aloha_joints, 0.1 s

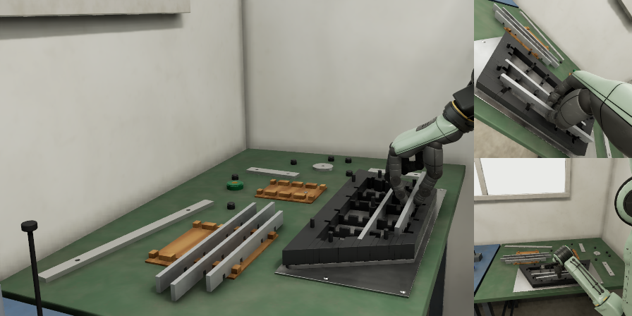R joints -32 -14 134 -28 -90 30, 426 117 70, 4 -10 -99, 99 -12 5, 3, tips 20 44 148, 31 66 150, 8 66 149, -14 52 67. Torso joints 726. Base. Camera 426 1174 417, 31 -92 -25, -95 -31 -4
[-0.566, -0.247, 2.339, -0.482, -1.564, 0.532, 0.02, 0.020, 0.044, 0.148, 0.031, 0.066, 0.150, 0.008, 0.066, 0.149, -0.014, 0.052, 0.067, 0.726, 0.000, 0.000, 0.000]

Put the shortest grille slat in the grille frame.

[-0.554, -0.227, 2.326, -0.455, -1.582, 0.537, 0.00, 0.023, 0.059, 0.143, 0.029, 0.057, 0.146, 0.008, 0.059, 0.146, -0.014, 0.052, 0.068, 0.726, 0.000, 0.000, 0.000]
